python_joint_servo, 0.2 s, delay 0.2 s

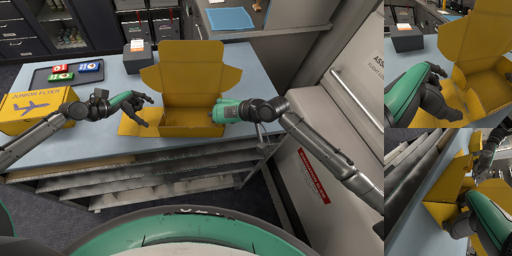R joints 18 35 -40 104 53 -48 -72, 465 -69 34, 59 2 -81, -8 100 -4, 4, tips 14 37 123, 23 56 124, 5 55 123, -10 43 54, -22 42 51. L joints 3 53 -24 103 78 -31 22, 453 182 57, 0 -70 -71, -100 0 -1, 58, tips 16 4 124, 16 -95 125, 7 -44 75, -10 -40 66, -22 -39 60. Torso joints 363. Base. Head 4 56. Camera 78 5 557, 54 4 -84, 7 -100 0
right.servo_j([0.322, 0.616, -0.690, 1.819, 0.925, -0.838, -1.262])
right.gripper.move(0.004)
right.move_thumb(0.014, 0.037, 0.123)
right.move_index(0.023, 0.056, 0.124)
right.move_middle(0.005, 0.055, 0.123)
right.move_ring(-0.010, 0.043, 0.054)
right.move_little(-0.022, 0.042, 0.051)
left.servo_j([0.057, 0.924, -0.418, 1.804, 1.361, -0.534, 0.390])
left.gripper.move(0.058)
left.move_thumb(0.016, 0.004, 0.124)
left.move_index(0.016, -0.095, 0.125)
left.move_middle(0.007, -0.044, 0.075)
left.move_ring(-0.010, -0.040, 0.066)
left.move_little(-0.022, -0.039, 0.060)
torso.move(0.363)
base.move(0.000, 0.000, 0.000)
head.move(0.067, 0.977)

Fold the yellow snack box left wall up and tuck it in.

right.servo_j([0.317, 0.606, -0.704, 1.774, 0.943, -0.820, -1.295])
right.gripper.move(0.000)
right.move_thumb(0.018, 0.063, 0.111)
right.move_index(0.021, 0.046, 0.120)
right.move_middle(0.005, 0.047, 0.119)
right.move_ring(-0.010, 0.043, 0.056)
left.servo_j([0.122, 0.950, -0.325, 1.647, 1.736, -0.812, -0.331])
left.gripper.move(0.029)
left.move_thumb(0.017, -0.017, 0.106)
left.move_index(0.016, -0.075, 0.107)
torso.move(0.362)
